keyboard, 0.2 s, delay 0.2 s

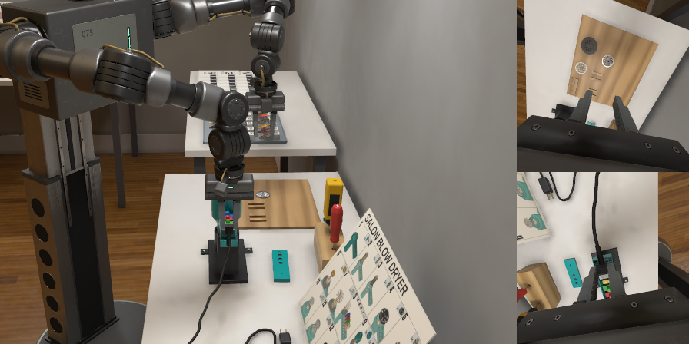R -52 709 1217, 0 100 0, -100 0 -8, 19. L 33 649 1661, 0 100 1, 99 0 14, 38. Base. Camera 900, 1 43 90, 100 -2 0

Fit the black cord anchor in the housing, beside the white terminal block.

R> f5 s1 j3 x19
